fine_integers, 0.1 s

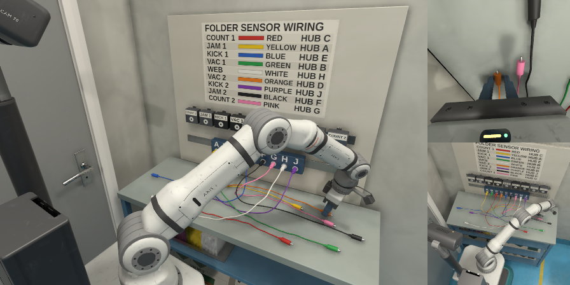R 630 -305 21, 9 25 -96, -99 12 -6, 23. Base. Camera -228 -434 671, 73 53 -43, 58 -82 -3
62950,-30518,2103,-19288,21659,1896,2349,0,0,0

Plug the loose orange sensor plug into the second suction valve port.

62916,-30510,2427,-19313,21683,1855,2349,-11,-1,-1
